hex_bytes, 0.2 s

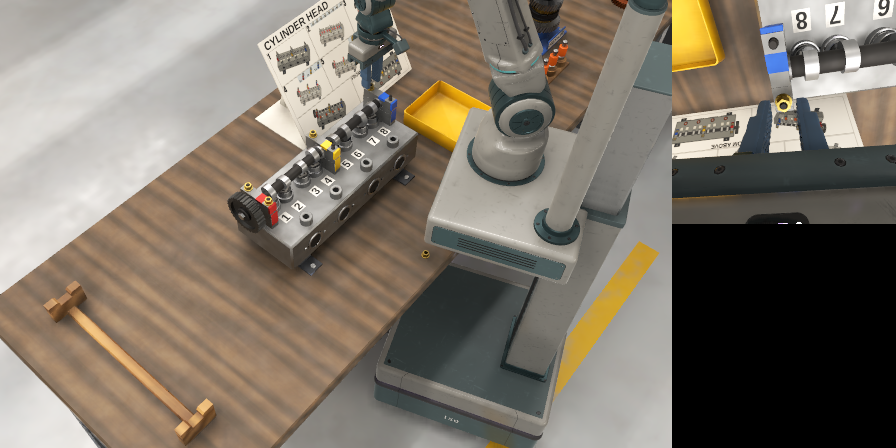R 81 1098 1252, 1 100 0, -70 0 -72, 23. Base. Camera 1312, 0 80 61, 100 0 0

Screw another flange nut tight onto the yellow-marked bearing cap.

84B7077847EE810711C98800800800
